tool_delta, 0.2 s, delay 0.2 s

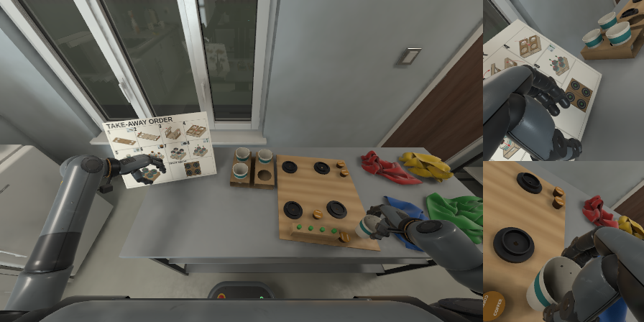R 447 556 196, 0 100 0, 43 0 90, 54, tips 16 11 124, 27 82 125, 6 81 125, -13 40 59. L -341 519 380, 21 97 13, -60 23 -77, 44, tips 17 -17 124, 26 -77 124, 6 -77 124, -15 -77 121. Base. Head 0 49. Camera 654, 0 75 66, 100 0 0

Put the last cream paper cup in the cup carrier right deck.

R580533478500500477499t500501500i500499500m500500499r500501503 L499501500500500500501t500500500i500501500m500501500r500500500 B500500500 E500500
